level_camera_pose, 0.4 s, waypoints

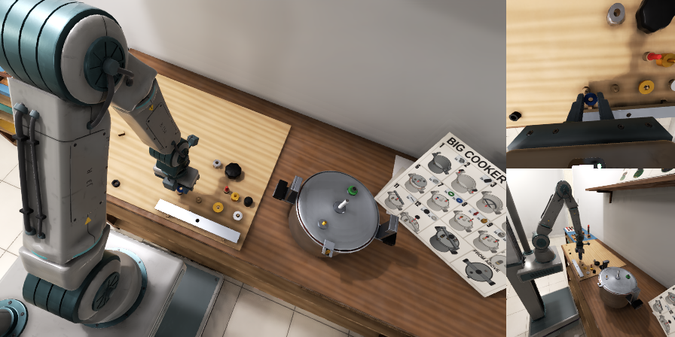R -129 786 331, 0 100 0, 93 0 -37, 24. Base. Camera 1626, 10 88 46, 99 -11 0
R468696333500600500593500463024 B500500500

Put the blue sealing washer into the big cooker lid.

R500682322500600500578500438021
